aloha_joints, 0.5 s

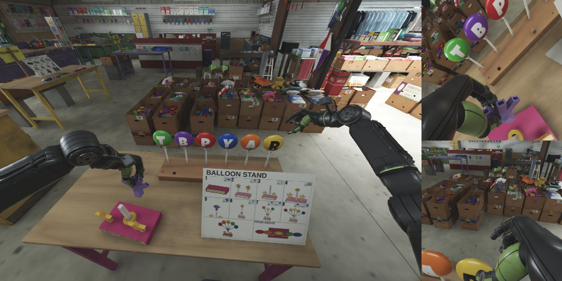R joints 67 43 -42 58 84 -55 15, 693 -311 330, 17 58 -79, 99 -11 13, 40, tips 16 9 124, 15 84 125, 6 43 74, -10 41 66, -22 39 59. L joints 45 73 -40 127 68 -82 37, 396 299 263, -19 5 -98, -97 16 19, 7, tips 15 -35 124, 24 -57 125, 6 -57 125, -10 -43 56, -22 -42 51. Torso joints 458. Base. Camera 109 7 698, 77 6 -63, 8 -100 0
[0.791, 1.282, -0.694, 2.219, 1.189, -1.435, 0.652, 0.07, 0.015, -0.035, 0.124, 0.024, -0.057, 0.125, 0.006, -0.057, 0.125, -0.010, -0.043, 0.056, -0.022, -0.042, 0.051, 1.167, 0.747, -0.739, 1.011, 1.460, -0.958, 0.270, 0.41, 0.016, 0.009, 0.124, 0.015, 0.084, 0.125, 0.006, 0.043, 0.074, -0.010, 0.041, 0.066, -0.022, 0.039, 0.059, 0.458, 0.000, 0.000, 0.000]

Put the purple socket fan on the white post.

[0.642, 1.663, -0.700, 2.195, 1.404, -1.079, 0.409, 0.00, 0.016, -0.045, 0.121, 0.023, -0.052, 0.123, 0.006, -0.052, 0.123, -0.010, -0.043, 0.056, -0.021, -0.041, 0.051, 1.169, 0.743, -0.740, 1.004, 1.459, -0.958, 0.267, 0.41, 0.016, 0.008, 0.124, 0.015, 0.085, 0.125, 0.006, 0.044, 0.073, -0.010, 0.041, 0.066, -0.021, 0.039, 0.059, 0.458, 0.000, 0.000, 0.000]
